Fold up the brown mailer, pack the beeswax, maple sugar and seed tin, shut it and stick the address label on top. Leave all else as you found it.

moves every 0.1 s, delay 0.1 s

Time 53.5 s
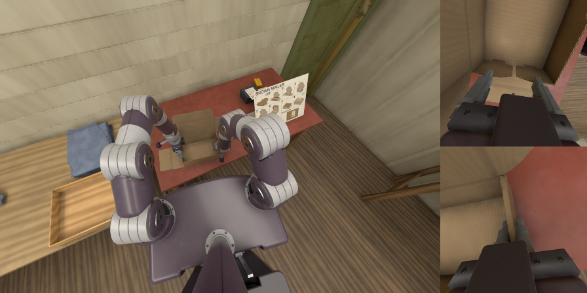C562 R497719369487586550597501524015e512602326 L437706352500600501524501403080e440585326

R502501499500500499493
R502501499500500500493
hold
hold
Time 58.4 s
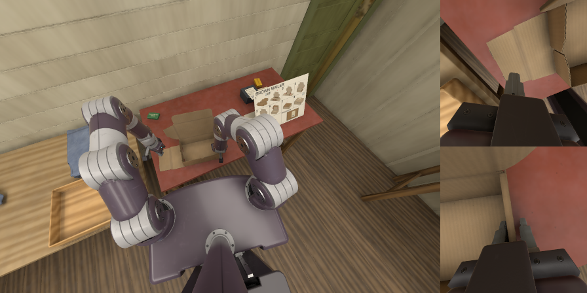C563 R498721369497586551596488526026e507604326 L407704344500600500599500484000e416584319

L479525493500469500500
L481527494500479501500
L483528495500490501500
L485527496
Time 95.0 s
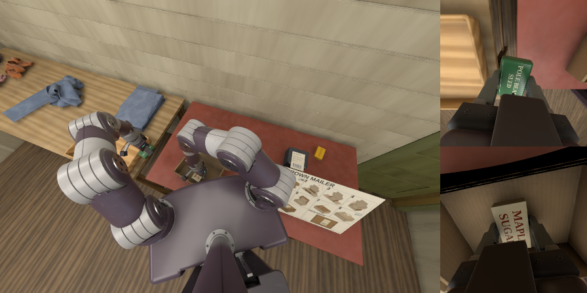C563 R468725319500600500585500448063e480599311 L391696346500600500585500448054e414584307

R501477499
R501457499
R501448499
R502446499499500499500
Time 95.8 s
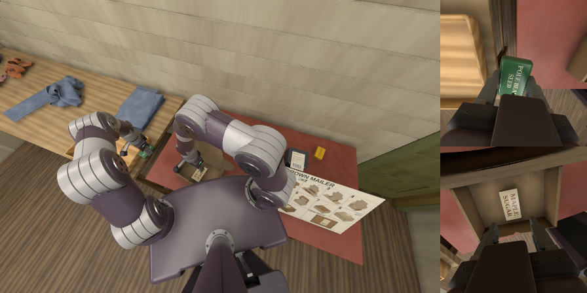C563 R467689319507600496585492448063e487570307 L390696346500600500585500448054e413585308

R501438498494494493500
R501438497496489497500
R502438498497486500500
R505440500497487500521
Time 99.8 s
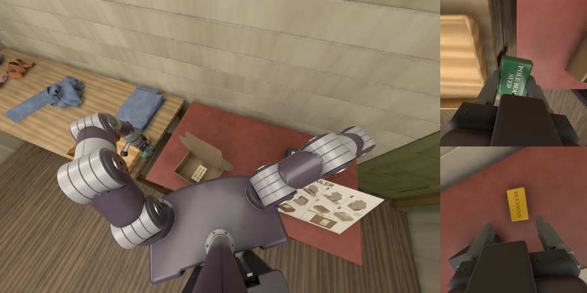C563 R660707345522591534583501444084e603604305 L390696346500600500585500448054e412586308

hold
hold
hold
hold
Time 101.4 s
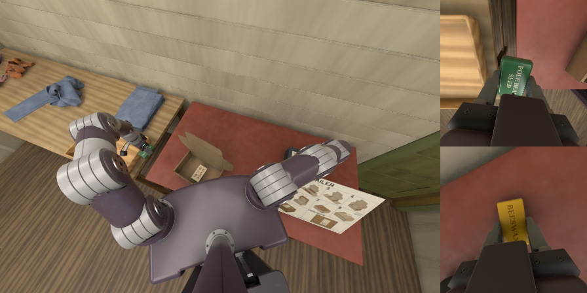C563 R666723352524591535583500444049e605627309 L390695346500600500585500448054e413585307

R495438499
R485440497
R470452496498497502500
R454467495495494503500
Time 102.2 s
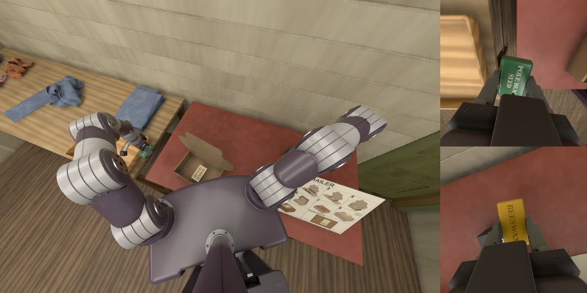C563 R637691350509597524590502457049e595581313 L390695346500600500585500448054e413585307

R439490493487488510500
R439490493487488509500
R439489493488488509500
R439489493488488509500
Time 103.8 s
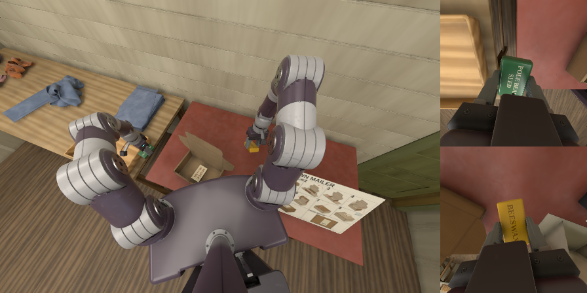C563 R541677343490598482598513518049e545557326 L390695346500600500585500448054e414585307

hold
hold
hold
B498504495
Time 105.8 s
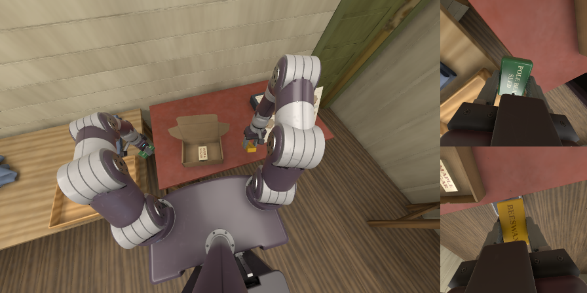C562 R540677343489598482597514518049e543557327 L390695346500600500585500448054e414585308

B487530460
B491521472
B494512484
hold
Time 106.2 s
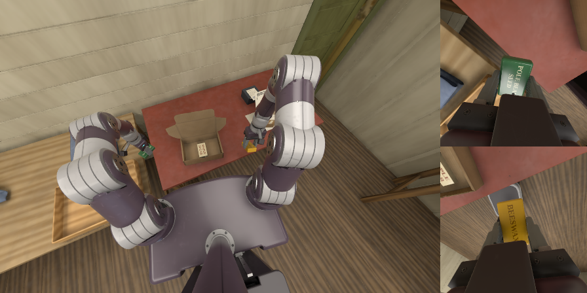C562 R540677343489598481597514518049e544557327 L391695346500600500585500448054e414585308

hold
hold
hold
hold
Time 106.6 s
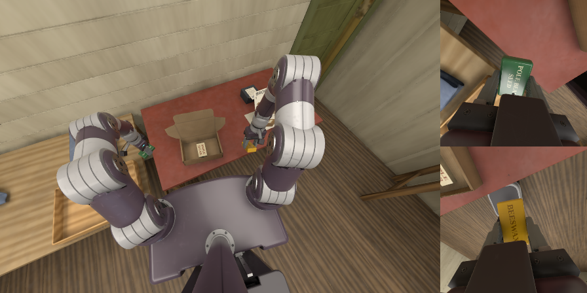C563 R539677343489598481597515518049e542557326 L390695346500600500585500448054e413585307

R479506506 L509501498500497500500
R458513514499500499500 L520504499500492500500
R449517518498499497500 L524505501499480500500
R449516519499499496500 L524505501499469499500
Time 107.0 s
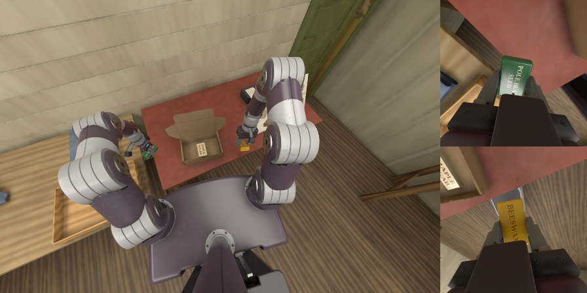C562 R528681347491598480598513518049e537560330 L396697346500600500590500456054e415585308

R449516518501498494500 L524504500499463499500
R449516517503498494500 L525504499499463500500
R449516517508498496500 L524504499500468500500
R450517518513498499500 L522504499502476501500
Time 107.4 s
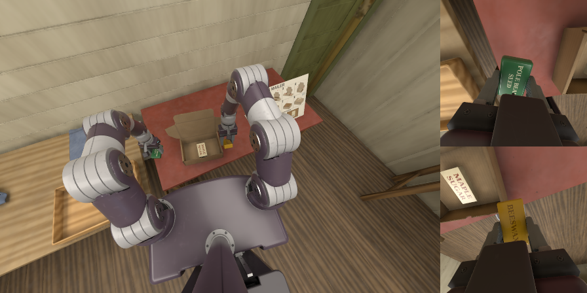C563 R507688355501598481598503521049e519569334 L406699346500600498600500507054e421585309

R449516519513498500500 L515502499502486501500
R452516517513499502500
R469515511523500511500
R488513504535500521500
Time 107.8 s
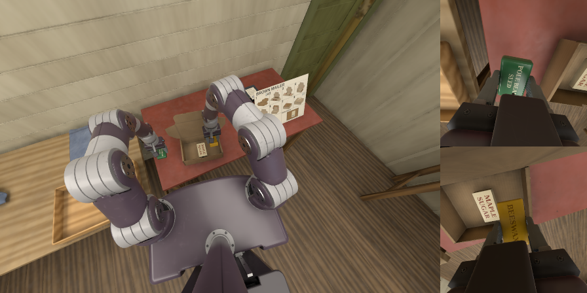C563 R487696363500600501597500523049e505577333 L411700346500600500597500524054e425584310

R499507499534500516500
R502506497523502501500e489513483 L502498499500500500500e500501502
R503506499512502493500e485512490 Le500502500
hold
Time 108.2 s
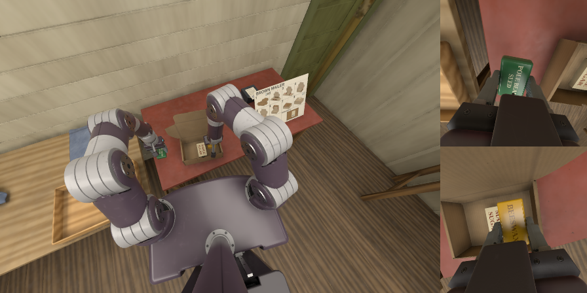C562 R485699363488591540597503523049e502578327 L410699347500600500597500524054e424584311

hold
hold
hold
hold
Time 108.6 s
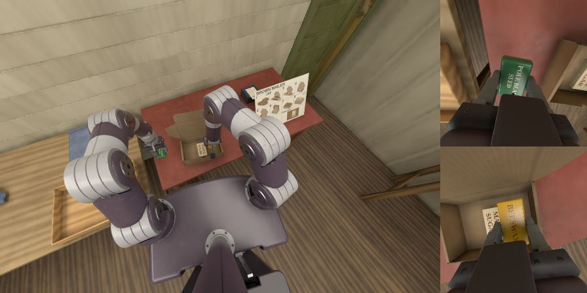C563 R486699363490591541597500523049e501579325 L411699346500600500597500524054e425584310

R501499499
R501499499 L501499499
hold
hold
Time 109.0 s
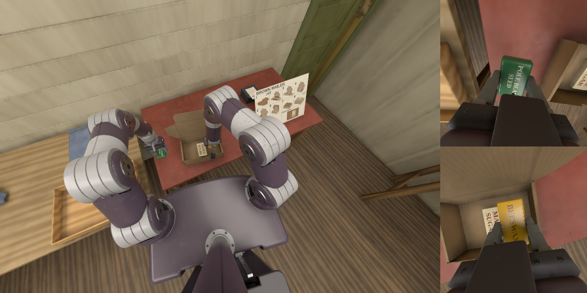C563 R486699363490591541597500523049e501579326 L411699346500600500597500524054e425584310

R501518499500501500500
R501537500
R501546500500501500500
R501543500
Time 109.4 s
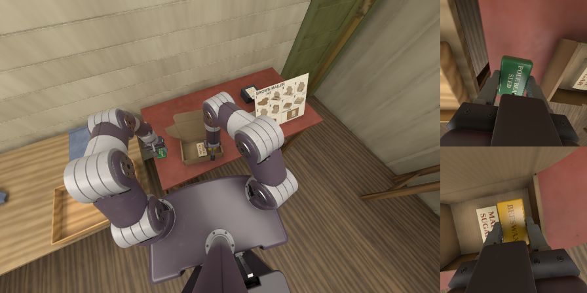C563 R486709364491591541598500522049e499587328 L411699346500600500597500524054e425584310

R501531498
R501518498501500500510
R501508498501500500509
hold
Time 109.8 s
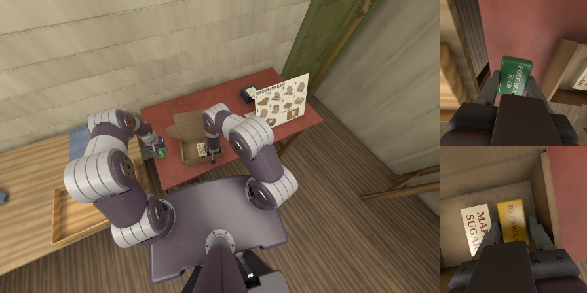C563 R486722363491590542598499521058e497601329 L411699346500600500597500524054e425584310

hold
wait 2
R501496499
R501478499
R500459500499499501500
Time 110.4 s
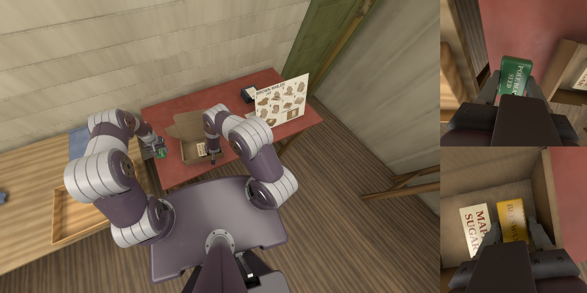C563 R486721363491590542598500521058e498598329 L411699346500600500597500524054e425584310

R500450500495498506500
R500453500488498508500
R502467499477499498500
R503479501469500486500
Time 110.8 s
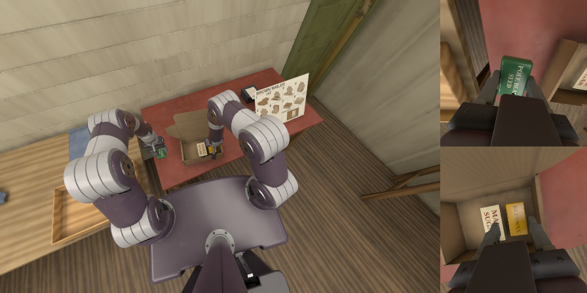C563 R486703363484592534597509523058e505583328 L411699346500600500597500524054e425584310

R509484502472496483500 L507499501
R529486506492485491500 L524500505
R548488508509475500527 L540500508500501500500
R558489508517472502500 L548499509
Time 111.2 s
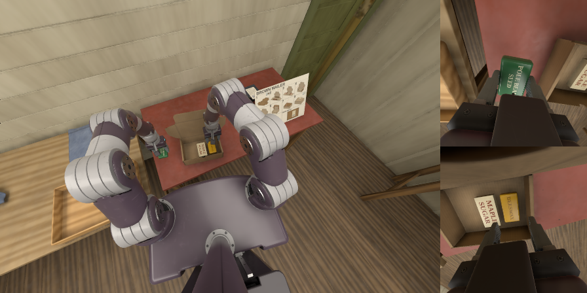C563 R492696364499600504595500531058e508577332 L416700347500600500597500524054e428584310

R553489509518474500500 L546498509501501500500
R540488509516478497500 L538499508
R532486510514481495500 L530501508
R529483510514482493500 L528501507
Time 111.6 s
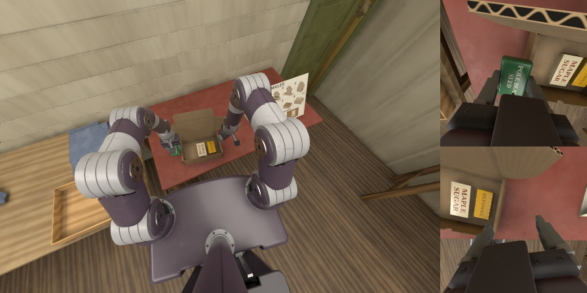C563 R510692368492596526577489563085e521572327 L432699351499600500597501523054e437584313

R525471514517477490500 L534501507
R520461518519472487500 L539502508
R512465516515475488500 L528506506
R506475511511482491500 L513511503
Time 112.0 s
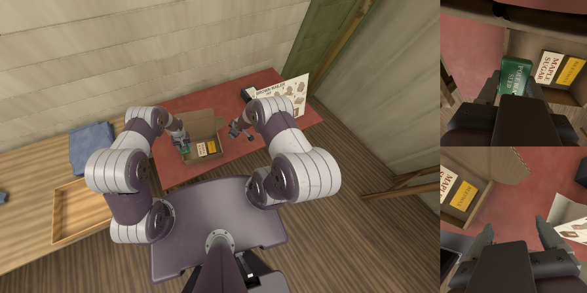C563 R522679375492587548545460580085e532571307 L449701355499600500597501523054e448587316

R502481509508487493500e503494491 L504515502
R500482508508488494500 L503515501
R501481507508487494500 L503514500
R502476509511483491500 L503518498
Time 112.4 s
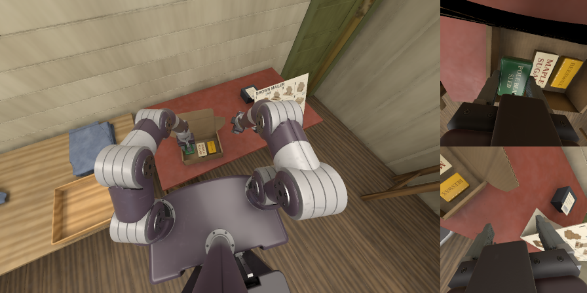C563 R523672378490583555526449582085e534569304 L451707356500600500597500523054e449591317

R504464514516476485500 L502530499
R504461516518474484500 L501536499
R502477510511484490500e503487502 L500528499
R499493503e501496503 L499516499501501500510
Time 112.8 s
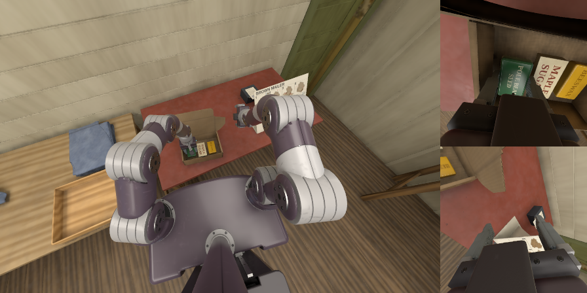C563 R524658385485571568486430570085e535561302 L452720356500600500597500523054e450604320

Re500500501 L499506499501501500509
hold
hold
hold
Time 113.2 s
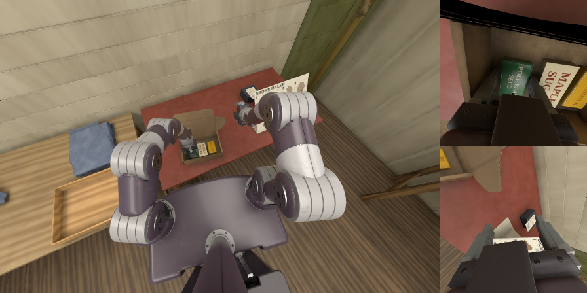C563 R524657385484571569485429569085e536561302 L452723356500600500598500522063e450606320

R500499499
L500491499
L500471499
L500454499
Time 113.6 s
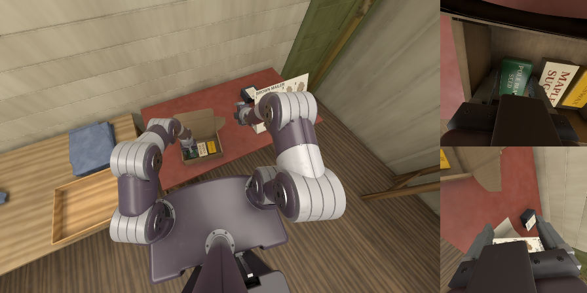C563 R524657385484571569485429569085e536561302 L452720356500600501598500522063e450601319

L500447499
L492451496499502500500
L472466490499508500500
L454479486499513500460
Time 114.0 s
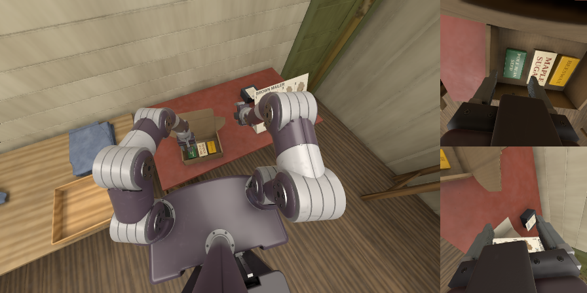C563 R524657385484571569485429569085e535561303 L451702356500600501598500521063e449587316

L446483483499514500460e468485486
L446482486499514500460
L447478493499515500473
L449474503499517501500
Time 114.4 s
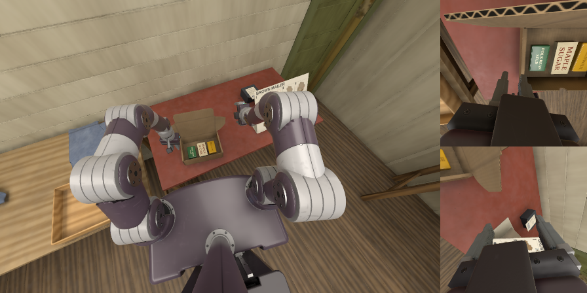C563 R524657385484571569485430569085e536561302 L431693350501600501600499502018e437579310

L452471514500519501500
L461475517500517501500
L478485510499510501500
hold
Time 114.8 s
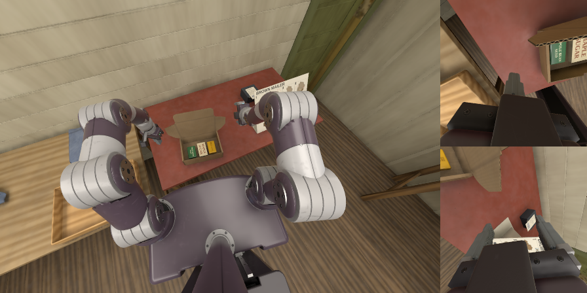C563 R524657385484571569485429569085e536561302 L410682355501600501597499475000e426575309

hold
L501499499
R492499501501500500500e496501503
R471499505502500500500e488503507
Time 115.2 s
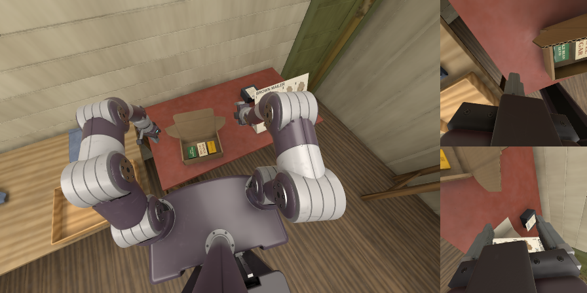C563 R524657385484571569485429569085e535561303 L409681355500600500596500474000e426575309

R452500508502499501500e479501514 Le500501501
R445501507502499501500
R445500506503499501500
R445501503503499501500
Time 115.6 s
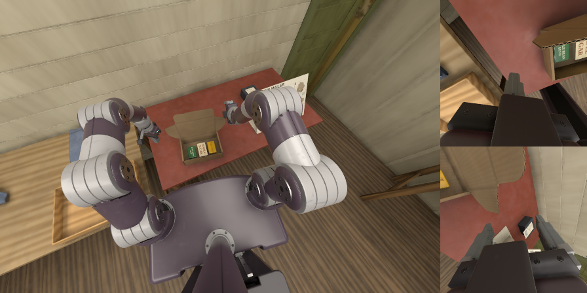C563 R508658388484569571485427567085e528563307 L409682355500600500596500474000e426576309

R444501501503499501500
R444502501504499501500
R452507500503499501485
R473518500
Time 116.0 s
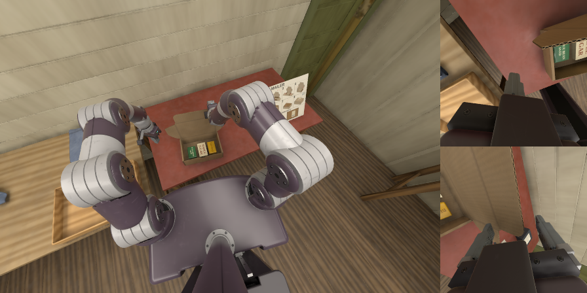C563 R485659390483565574485424564085e515565312 L409682355500600500597500474000e426575309

R493523499505499502500e488521511 Le500502501
R502518496514500504500e492526504 Le500500500
R504512493521500506500
R504513492523499506500
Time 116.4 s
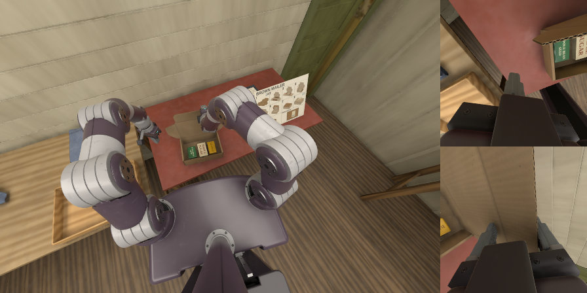C563 R478665391482557580487418555073e509572315 L410682355500600500597500474000e426575309

R503517492523499506500
R503520494523500506500 L500500502500500500500
R503519493523500506500
R503517492523499506500
